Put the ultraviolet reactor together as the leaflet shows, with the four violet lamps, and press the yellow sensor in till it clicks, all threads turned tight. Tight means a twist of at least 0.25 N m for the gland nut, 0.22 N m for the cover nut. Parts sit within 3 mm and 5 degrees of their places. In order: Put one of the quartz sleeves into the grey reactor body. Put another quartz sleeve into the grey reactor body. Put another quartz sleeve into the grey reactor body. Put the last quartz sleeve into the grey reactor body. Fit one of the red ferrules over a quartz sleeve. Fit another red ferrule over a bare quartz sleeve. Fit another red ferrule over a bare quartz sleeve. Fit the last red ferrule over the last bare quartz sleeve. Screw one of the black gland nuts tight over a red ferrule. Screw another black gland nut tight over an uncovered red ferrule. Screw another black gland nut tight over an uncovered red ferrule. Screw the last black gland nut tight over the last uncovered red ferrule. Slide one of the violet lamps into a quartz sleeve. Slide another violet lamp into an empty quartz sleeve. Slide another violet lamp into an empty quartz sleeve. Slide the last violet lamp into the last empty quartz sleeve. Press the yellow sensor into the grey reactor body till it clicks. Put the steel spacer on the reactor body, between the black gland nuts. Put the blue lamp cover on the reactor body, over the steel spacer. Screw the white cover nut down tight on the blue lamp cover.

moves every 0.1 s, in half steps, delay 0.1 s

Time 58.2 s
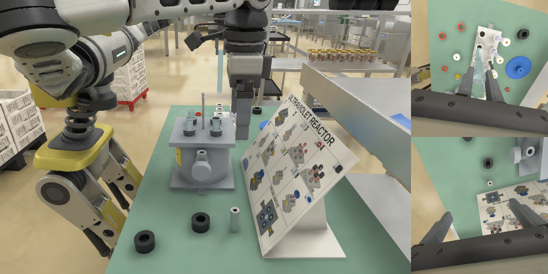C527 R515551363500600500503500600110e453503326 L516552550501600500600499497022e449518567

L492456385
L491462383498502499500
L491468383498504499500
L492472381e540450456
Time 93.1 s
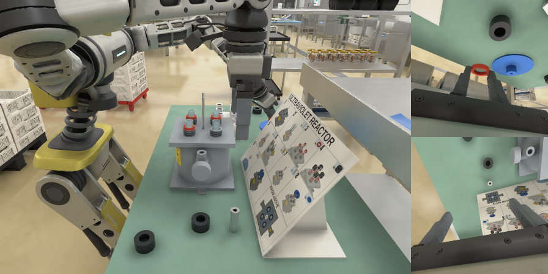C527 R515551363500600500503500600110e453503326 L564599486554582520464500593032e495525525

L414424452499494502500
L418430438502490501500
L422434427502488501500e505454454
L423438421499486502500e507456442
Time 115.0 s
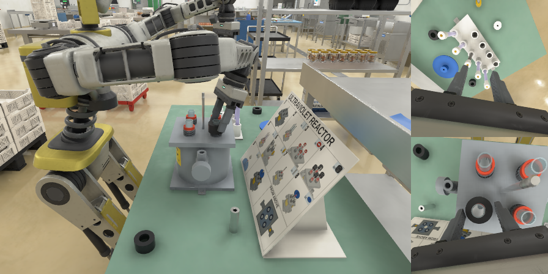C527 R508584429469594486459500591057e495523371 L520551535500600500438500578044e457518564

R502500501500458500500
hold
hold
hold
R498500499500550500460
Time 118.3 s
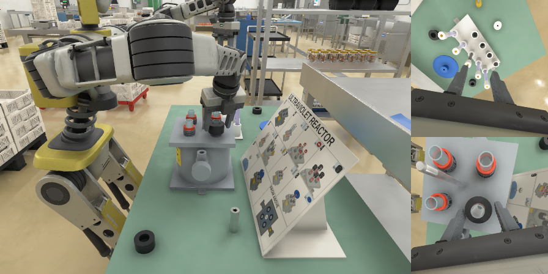C527 R508584429485594530590501544057e484517348 L520551535500600500438500578044e457517564

R500500500502384499500e533516558
R500500500500384500500
R499500502500384500500
R501502502500384500500
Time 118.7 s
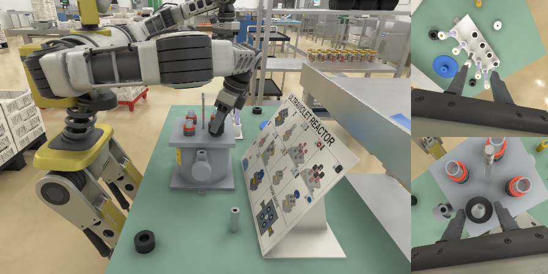C527 R508584429467594508523500597057e492522360 L520551535500600500438500578044e457518564

R502500501500384500500e517496563
R500500500500384500500
R500500500500412500500
R500502500500458500500
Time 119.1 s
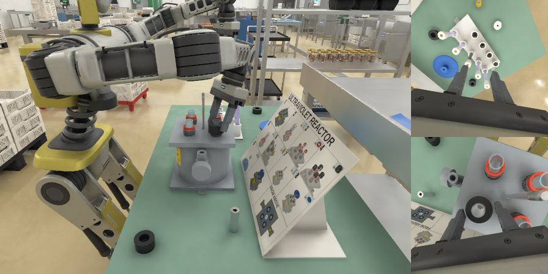C527 R508584430472594480442500581057e496522374 L520551535500600500438500578044e457517564

hold
hold
hold
R498500499500550500460
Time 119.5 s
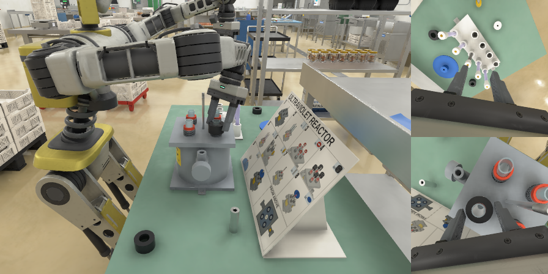C527 R508584429474594477434500575057e496523376 L520551535500600500438500578044e457517564

R498500499500598500460e492500458
R501500498500616500460
R500500500500616500490
R500500500500616500490e476494432
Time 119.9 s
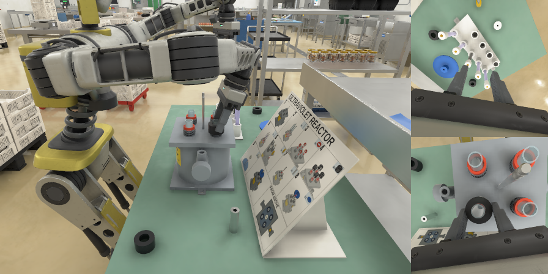C527 R508584429466594499498500600047e494523368 L520551535500600500438500578044e457517564

R500500500500616500490
R500500500500616500500
R500500500500614500500e465476442
R500500500500610500500
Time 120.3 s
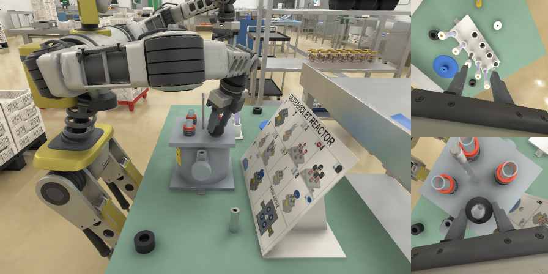C527 R508584429478594526576500565047e488521353 L520551535500600500438500578044e457518564

R500500500498606499500e469456470
R500500500500600500500
R500500500500594500500e481450501
R500500500500590500500
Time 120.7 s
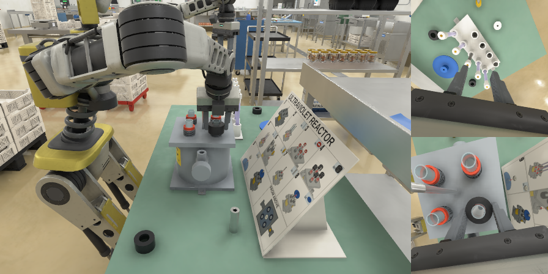C527 R508584429503594534600500492047e482513346 L520551535500600500438500578044e457518564

R500500500500588500500
R500500500500586500500
R500500500500566500500
R500500500500532500500
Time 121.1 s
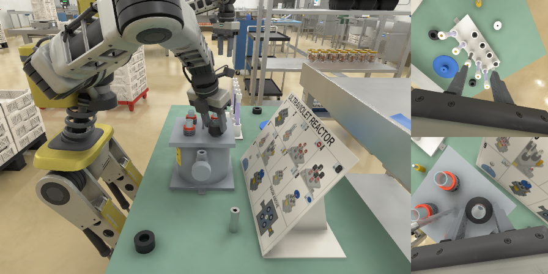C527 R508584429521594527579500438047e480502351 L520551535500600500438500578044e457517564

hold
hold
R500500500500464500510
R500500500500428500500
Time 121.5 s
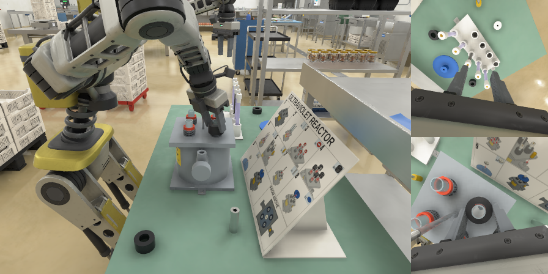C527 R508584429524594525572500431052e481501353 L520551535500600500438500578044e457517564

R502500499500416500500
R502500501500412500500
R500500500500410500500
R500500500500404500500
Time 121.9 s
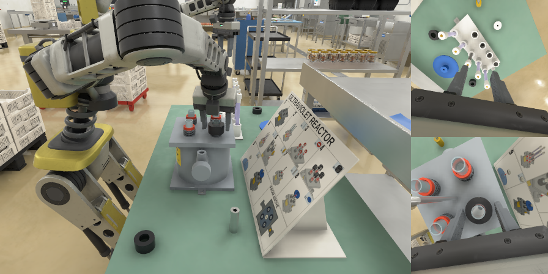C527 R508584429504594534599500488057e481509347 L520551535500600500438500578044e457517564

R502500501500398500500
R502502501500392500500
R499502502501388498500e533522550
R499500502501384498500
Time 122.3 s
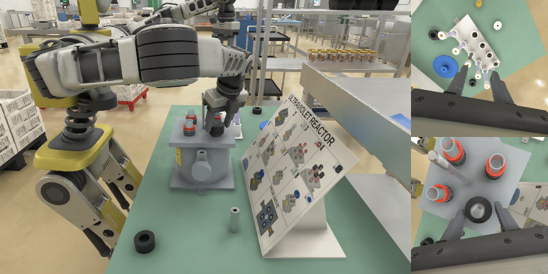C527 R508584429478594527579501562057e486519350 L520551535500600500438500578044e457517564

R500500500500384500500
R500500500500384500500
R500500500500384500500e522500567
R499500502500384500500
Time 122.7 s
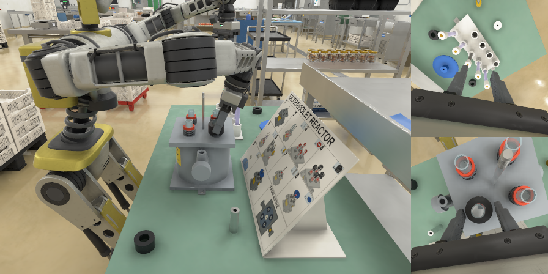C527 R508584429466594501502500600057e493523364 L520551535500600500438500578044e457518564

R501500502501384498500
R500502500500410500500
R500500500500458500500
R500500500500490500500
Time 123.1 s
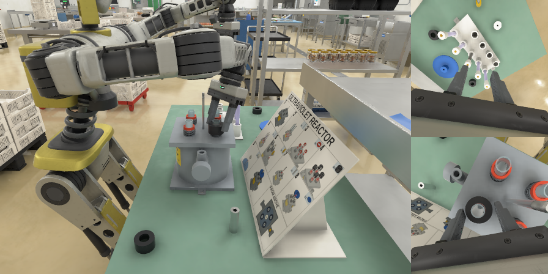C527 R508584430474594477435500576057e496522375 L520551535500600500438500578044e457518564

hold
hold
R500500500500550500460e497498482
R501500498500600500460
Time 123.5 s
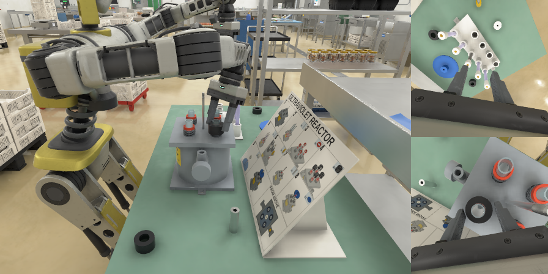C527 R508584430473594478437500578057e496522376 L520551535500600500438500578044e457518564

R501500496500616500460
R500500500500616500490e481496436
R500500500500616500490
R500500500501616498490
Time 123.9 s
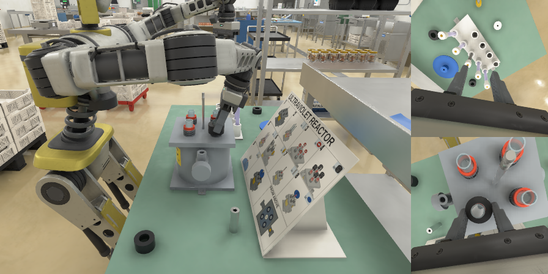C527 R508584429466594506519501598046e493522365 L520551535500600500438500578044e457517564

R500500500501616498500e466480433
R500500500502616501500
R500500500502612501500
R499500502501606498500e469456470
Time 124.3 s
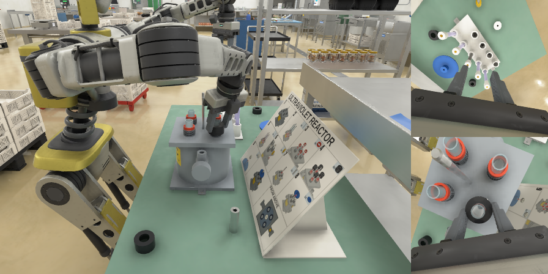C527 R508585429484594530588500547046e487519351 L520551535500600500438500578044e457518564

R499500502500598500500
R499500502500590500500e481448501
R500500500500586500500
R499500502500584500500
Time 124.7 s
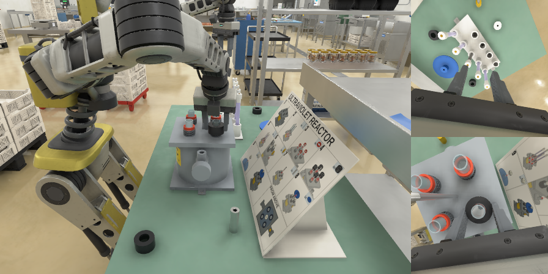C527 R508585429508594533597500476046e481509347 L520551535500600500438500578044e457517564

R501500502500584500500
R502500501500570500500
R502500501500538500500e501478525
hold
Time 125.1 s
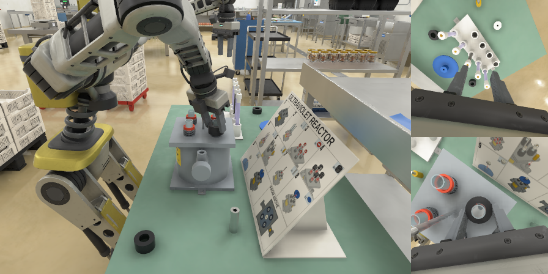C527 R508585429524594525573500432046e480500353 L520551535500600500438500578044e457517564

hold
hold
hold
R502500501499464502511e504534474
R502500501499428502500e507570450
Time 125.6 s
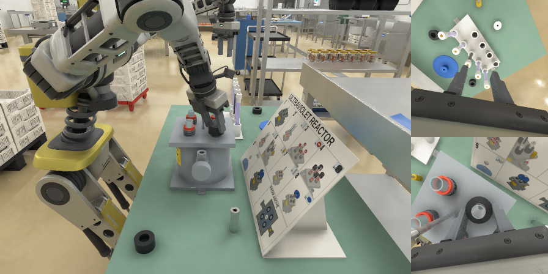C527 R508585429524594525572500431051e480498354 L520551535500600500438500578044e457517564

R501502498500414500500e507582454
R500502500501412498500
R500500500500410500500
R500500500500406500500
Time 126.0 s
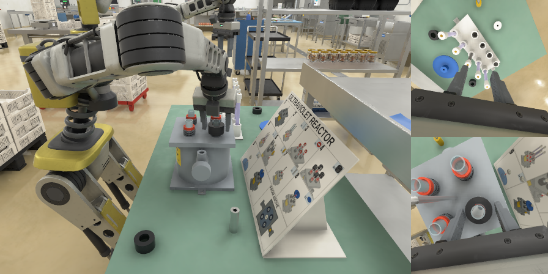C527 R508585429504594534599500488057e481513345 L520551535500600500438500578044e457518564

R500502500500398500500
R501500502500392500500
R501500502501388498500
R500500500501384498500
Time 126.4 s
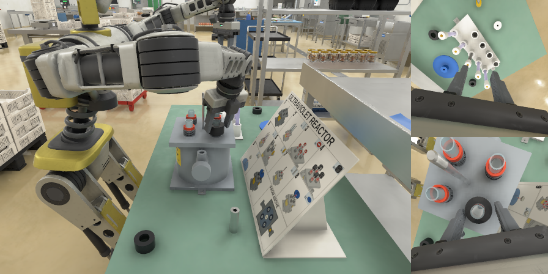C527 R508585429479594527579501562057e487521350 L520551535500600500438500578044e457518564

R500500500500384500500e532508568
R499500502500384500500
R499502502500384500500
R500502500500410500500
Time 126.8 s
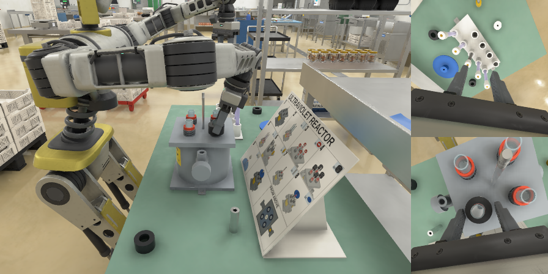C527 R508585429466594500502500600057e493524364 L520551535500600500438500578044e457517564

R502500501500458500500
hold
hold
hold
R499500498500548500460e492492472
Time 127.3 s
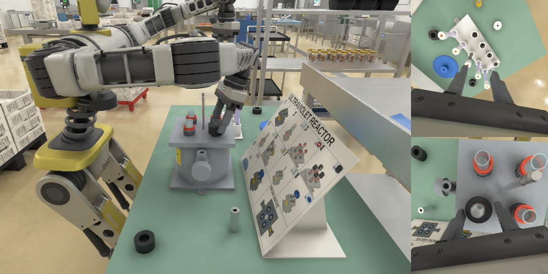C527 R508585430467594490472500596057e495525370 L520551535500600500438500578044e457518564

R499500498500596500460
R500498500501612498460
R500498500501614498490
R500498500502614501490e467482434
